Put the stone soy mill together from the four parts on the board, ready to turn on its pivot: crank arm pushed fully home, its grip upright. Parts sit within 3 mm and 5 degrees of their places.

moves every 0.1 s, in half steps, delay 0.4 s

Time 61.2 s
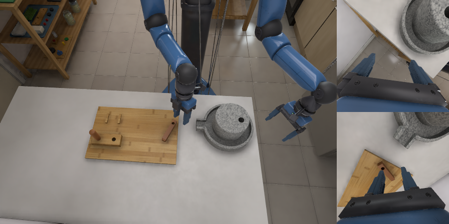C563 R506698341493595471568483428045e481648433 L604701329469594485456500590094e593644413

R498504500500498502500
hold
R500498500
hold
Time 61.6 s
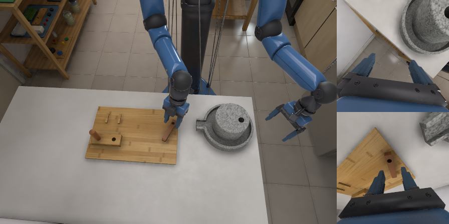C563 R495705339483594470586499449045e480648432 L604701329469594485456500590094e593644413

hold
R500514502
R498530502
R498534502
R500532502500500498500
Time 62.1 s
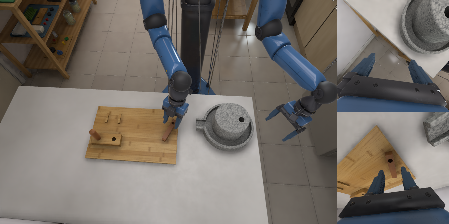C563 R495706339483594470587500450045e480648432 L604701329469594485456500590094e593644413

R500528502
R500520502
R500510500
hold
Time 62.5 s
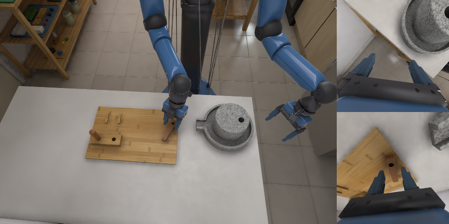C563 R494711339483594470587500450045e480648432 L604701329469594485456500590094e593644413

hold
hold
hold
R500498500500500500460
